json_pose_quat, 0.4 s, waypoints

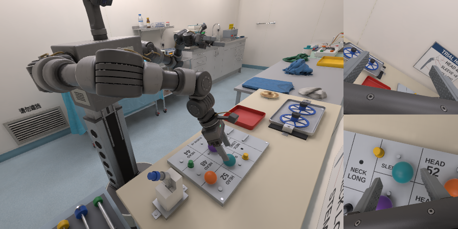R 653 -34 62, 47 9 -88, 19 -98 0, 70. L 451 454 376, 98 -20 -7, -16 -92 35, 110. Base. Camera 734 -503 489, -48 72 -50, 85 52 -7
{"right": {"position": [0.653, -0.034, 0.062], "rotation": [0.025, -0.965, -0.091, -0.246], "gripper": 0.070}, "left": {"position": [0.451, 0.454, 0.376], "rotation": [0.189, 0.729, 0.058, 0.655], "gripper": 0.110}, "base": [0.000, 0.000, 0.000]}

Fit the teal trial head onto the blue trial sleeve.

{"right": {"position": [0.666, -0.033, 0.021], "rotation": [0.024, -0.964, -0.091, -0.250]}, "left": {"position": [0.451, 0.453, 0.376]}}
